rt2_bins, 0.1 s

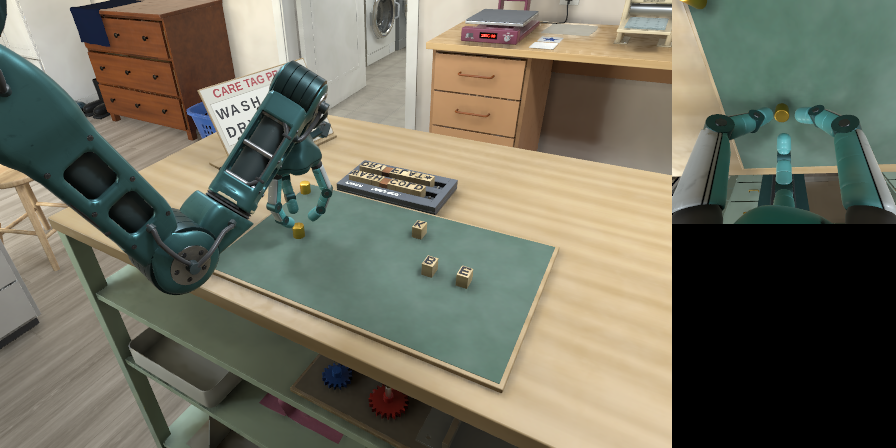R 460 -35 57, 0 0 -100, -55 -84 0, 32, tips 0 -24 153, 21 12 152, -21 12 152. Base. Camera -90 -481 494, 69 46 -55, 52 -85 -6

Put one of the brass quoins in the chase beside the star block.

0 128 127 126 128 128 128 199 128 128 128 128 128 128 128 128 128 128 128 128
